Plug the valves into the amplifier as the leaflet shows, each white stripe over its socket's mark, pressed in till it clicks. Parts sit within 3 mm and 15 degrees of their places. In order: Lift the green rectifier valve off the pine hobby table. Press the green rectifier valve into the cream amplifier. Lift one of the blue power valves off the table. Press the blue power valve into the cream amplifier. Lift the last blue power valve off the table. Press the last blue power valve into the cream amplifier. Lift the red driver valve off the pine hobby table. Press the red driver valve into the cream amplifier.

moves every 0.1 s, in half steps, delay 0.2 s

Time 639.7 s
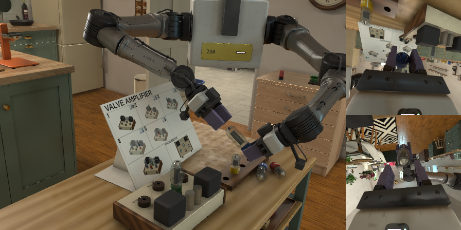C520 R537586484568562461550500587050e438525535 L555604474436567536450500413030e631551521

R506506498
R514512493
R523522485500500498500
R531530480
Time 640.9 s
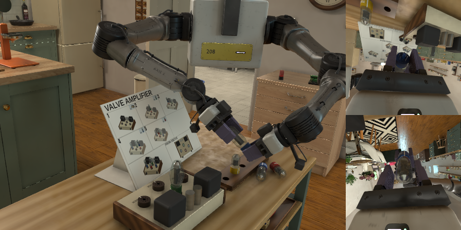C520 R546593479568561460551500586050e446534530 L555604474436568537450500413030e631551521

R500500500500500500460
R500500500500500500465
hold
hold
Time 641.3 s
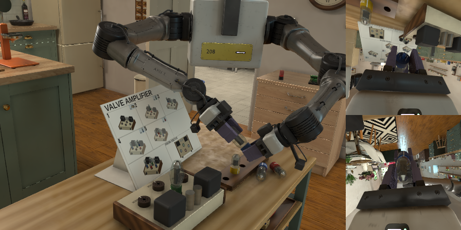C520 R546594479568561460550500586033e446534530 L555604474436568537450500413030e631551521

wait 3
L500500500500500502517
hold
R500500498
hold
hold
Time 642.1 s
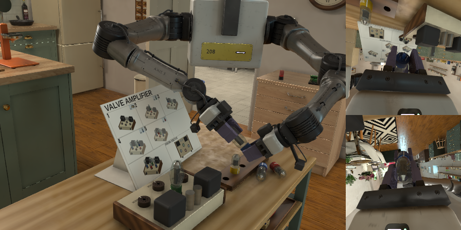C520 R546594479568562460550500586033e446533529 L555605474436567537451500413030e631551521

hold
L504496498
L514486491
R496496502 L525472485500500498500
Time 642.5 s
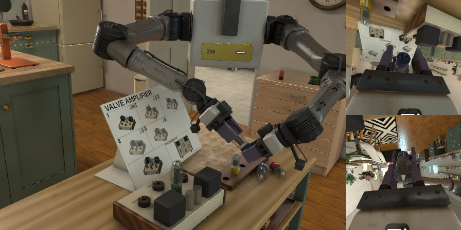C520 R546594479568561460551500586033e446534530 L555604474435567537450500413047e631551521

R486488509 L539460480502498496500
R475482511502500504500 L548456490505490488500e536456498
R462484508505498510500 L551460509511478477500
R458486504509498520500e504408500 L546468532514468469500
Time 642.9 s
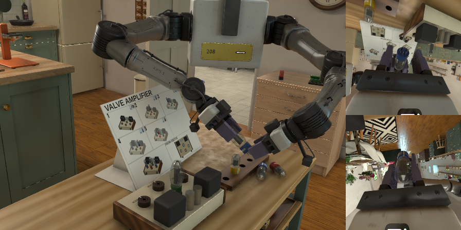C520 R544592480568561460551500586033e443531531 L561598471436568536452502412047e636545521

R452490500514498529500e520402495 L537480550518462463500
R448494497516498535500e516426499 L529490561518458459500
R446498497518496535500e504464504 L521498567516456461500
R448498499520494535500e504478502 L520504569514454463497
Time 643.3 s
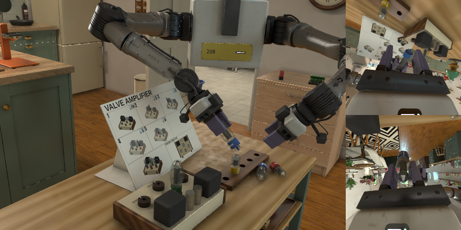C520 R534589481557574466549502587033e445514531 L570592479446579530478521405047e649532524

R448498497520494537500e508478500 L518508569512452463500
R448498495518496537500e516476495 L517514565510450463500
R448500495518496535500e516486493 L517520565508450466500
R448508495520494535500e512506491 L517528563506450466500e492456502
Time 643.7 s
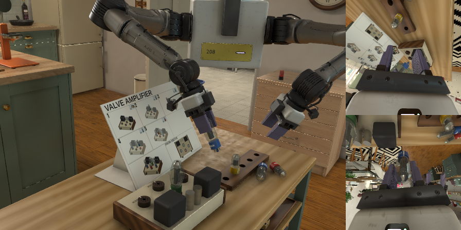C520 R523589480536591479545503589033e446509531 L574593494460589522519531407046e654518527

R450516495520494535500e517512487 L515538559504448468500e494490498
R458524496518496533500 L515546551500446470500e498520496
R466534498516496529500e529514480 L514554545498444470500e500538494
R478542499511496521500e519534483 L512558539497444472500e491544490
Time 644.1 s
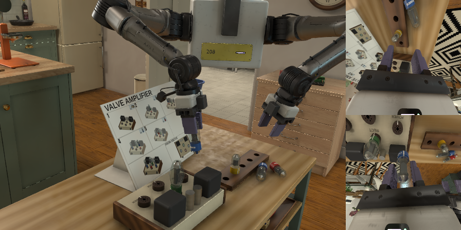C520 R512591479513599493541501591033e450510529 L577600507476596513559525423044e653514527

R490546501507498512500e509542488 L510562536495444474500e485548489
R498540500 L510564530493450478500e481556489
R500528500 L507566524493462482500e481552489
R500514500 L505564516495474488500
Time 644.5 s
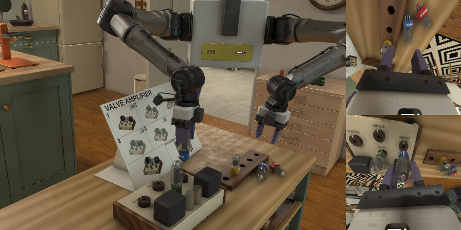C520 R508600479500600500539500592033e453517526 L580613515493600504588508453044e651525524

R500504500 L502558508
L502546504
L500530502498500500500e500528502
L500514500e504520504
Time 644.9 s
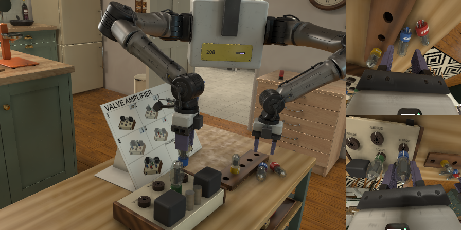C520 R508603479500600500539500592033e453519526 L581626518500600500594501467044e648534523

hold
hold
L500500500
hold
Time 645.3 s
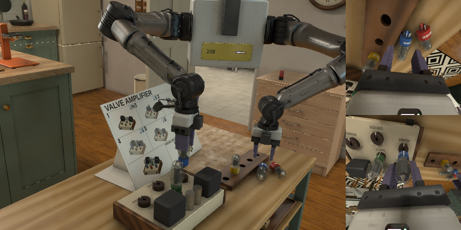C520 R508603479500600500539500592033e453518526 L581629518499600499594500467044e648537524

R500504500500502500500
R500514500500504500500
R500522500500504498500
R500524500500504498500
R498520500
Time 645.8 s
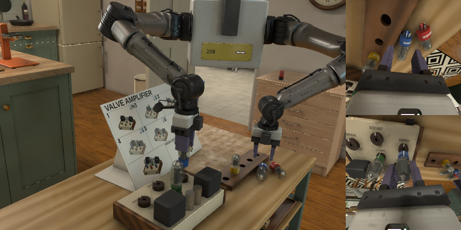C520 R508605479500600500541500591033e453520526 L581629518499600500594500467044e648537524

R500518500
R500514500
R500512500
R500512500
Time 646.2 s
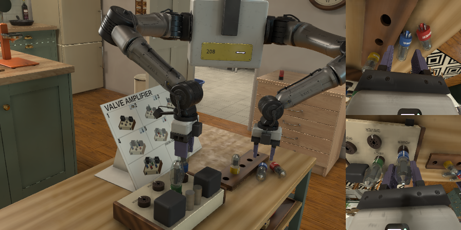C520 R508609479501600500542500591033e454523525 L581629518499600500594500467044e648537524

R500512500
R500508500
R500504500
hold
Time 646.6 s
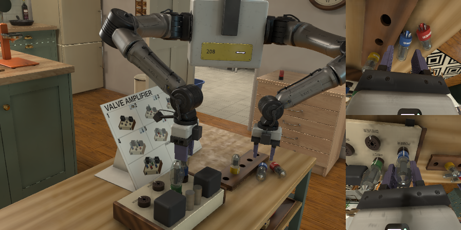C520 R508612479501600500542500591033e454524525 L581629518499600500594500467044e648537524

hold
R500506500
R500510500
R500514500
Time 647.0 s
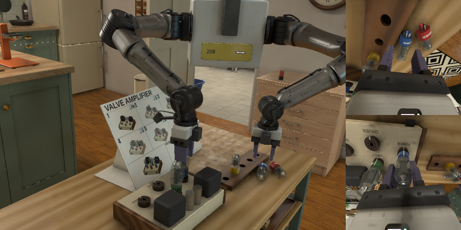C520 R508613479501600500542500591033e454525525 L581629518499600500594500467044e648537524

R500518500
R498522500
R498524500
hold
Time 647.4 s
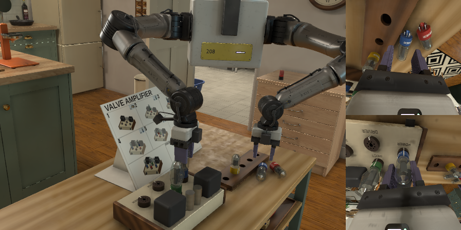C520 R508613479500600500542500591033e455525525 L581629518499600499594500467044e648537524

R498522500
R498512500
R498502500e504494498
R498496500e504490498
R500492500e500494500
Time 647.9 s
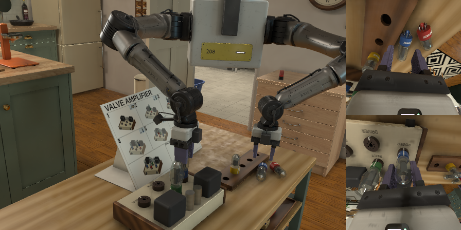C520 R508613479500600500542500591033e455525525 L581629518499600500594500467044e648537524

R500490500
hold
hold
hold
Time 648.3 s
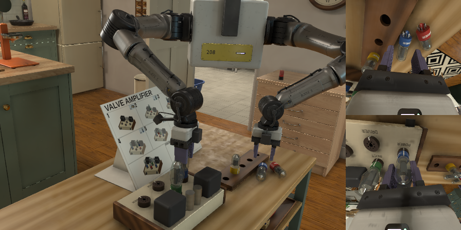C520 R508613479500600500542500591033e455525525 L581629518500600500594500467044e648537524

R500492500500500500515 L495502486
R498494500 L491504472
L484508453502500500500
L479514441
R500500500 L479528443
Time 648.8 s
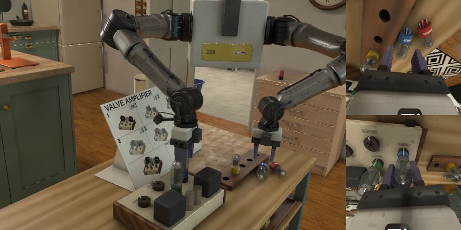C520 R508613479500600500542500591039e455524525 L580630514500600500594500467044e646537523

L486544457
L493550476e470532496
L498548492
L500536500
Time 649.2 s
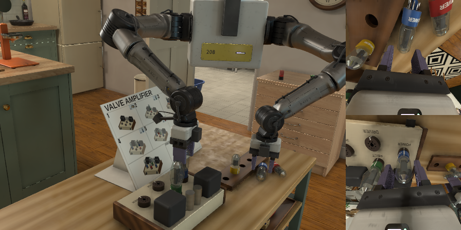C520 R508613479500600500542500591048e455524525 L576637503500600501594501467044e640543521

L502522500498502500460
L502510500500502500460
L500504500500500500460
hold
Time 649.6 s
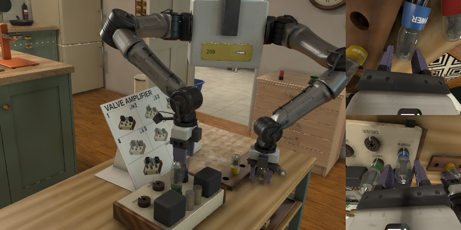C520 R508613479500600500542500591048e455524525 L576643503500600500594500466044e638547522

hold
L500500500500500500465
hold
hold
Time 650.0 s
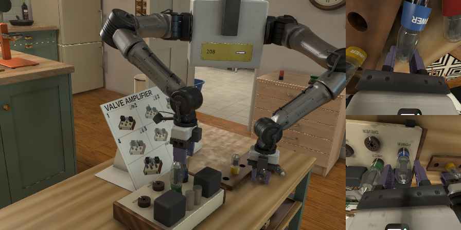C520 R508613479500600500542500591048e455524525 L576644503500600500594500467032e638547522

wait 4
L498492494
L495484484500502500500
L492486468500510498500
L490496454500518498500
L488504453500520500500
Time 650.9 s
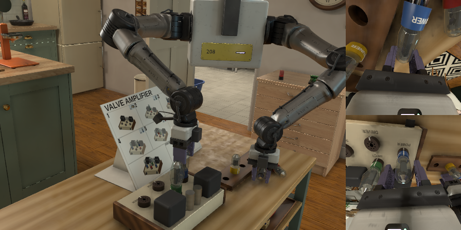C520 R508613479500600500542500591048e455524525 L575642500500600500593500464032e637546521

L488506459500516500500
L493510474500510500500
L499512490500504500517
hold
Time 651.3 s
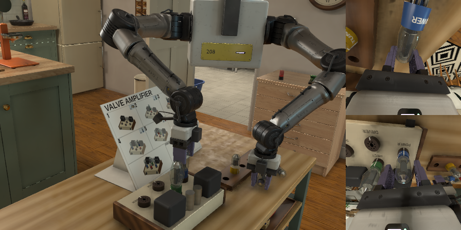C520 R508613479500600500542500591048e455524525 L573643491500600501588500453032e632548520

L500502502
hold
hold
hold
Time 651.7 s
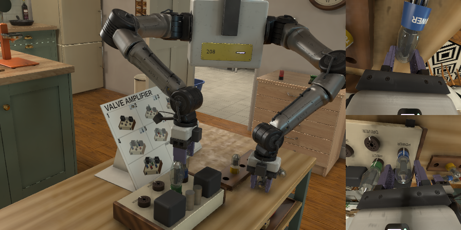C520 R508613479500600500542500591048e455524525 L573644491500600501588500453045e632549521

L500498500e494492496
L500488500
L500472500
L504446504
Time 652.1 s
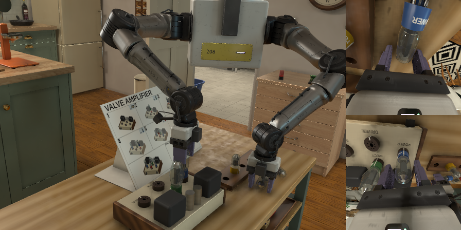C520 R508613479500600500542500591048e455524525 L573643491500600500588500453049e631547520

L509428514
L526446543
L540476570e553468511
L540496572e545478512
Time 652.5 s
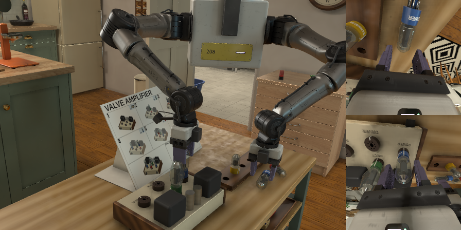C520 R508613479500600500542500591048e455524525 L576631495500600500588500453049e639539520

L529500553
L518502531500500500500
L511500517
hold
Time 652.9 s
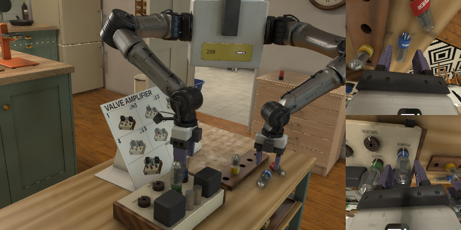C520 R508613479500600500542500591048e455524525 L582630507500600500588500453049e646536523

hold
hold
hold
hold
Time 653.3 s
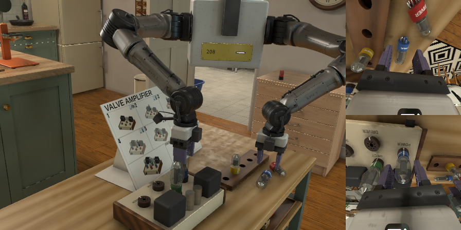C520 R508613479500600500542500591048e455524525 L583630508500600500588500453049e647536523

R500502500 L500510500500502500497
R500504500 L500522500
L498538500
L498550500e500554508
L500548500e503554510
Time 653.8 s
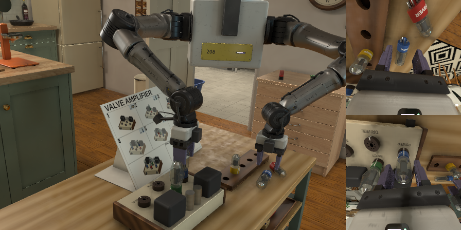C520 R508613479500600500542500591048e455524525 L583633508500600500588500452047e646539523

L502538500
L500524498
L500514498498502500460
L500508498500502500460
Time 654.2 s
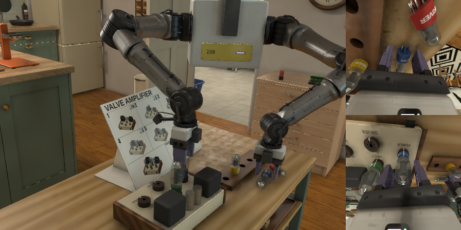C520 R508613479500600500542500591048e455524525 L583643508500600500588500452046e645548524

L500506500500500500462
hold
hold
R500486500 L500490500
